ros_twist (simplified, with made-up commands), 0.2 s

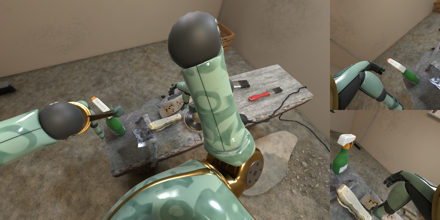R 330 -273 205, 14 21 -97, 99 -9 12, 64, tips 13 1 104, 18 78 105, 3 78 105. L 376 6 285, 0 0 -100, -100 0 0, 81, tips 13 10 103, 18 -89 104, 3 -90 105. Camera 108 -43 649, 41 -32 -85, -61 -79 0

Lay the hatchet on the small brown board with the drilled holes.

right_twist: {linear: {x: 0.057, y: 0.092, z: -0.181}, angular: {x: 0.24, y: -0.16, z: -0.09}}
right_gripper: {position: 0.064}
right_thumb: {thumb_x: 0.000, thumb_y: 0.000, thumb_z: 0.000}
right_index: {index_x: 0.000, index_y: 0.000, index_z: 0.000}
right_middle: {middle_x: 0.000, middle_y: 0.000, middle_z: 0.000}
left_twist: {linear: {x: 0.000, y: 0.000, z: 0.000}, angular: {x: 0.00, y: 0.00, z: 0.00}}
left_gripper: {position: 0.081}
left_thumb: {thumb_x: 0.000, thumb_y: 0.000, thumb_z: 0.000}
left_index: {index_x: 0.000, index_y: 0.000, index_z: 0.000}
left_middle: {middle_x: 0.000, middle_y: 0.000, middle_z: 0.000}
